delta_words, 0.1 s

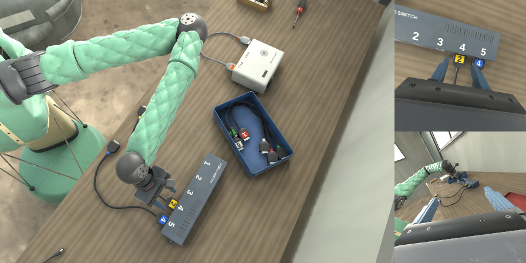R -525 766 -99, 87 7 48, 47 12 -87, 110. L -81 922 168, 39 89 -23, -50 0 -87, 53. Camera 1014, 2 92 40, 100 -2 0

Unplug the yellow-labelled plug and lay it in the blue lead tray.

R right 0 tipaway 0 L right 1 down 3
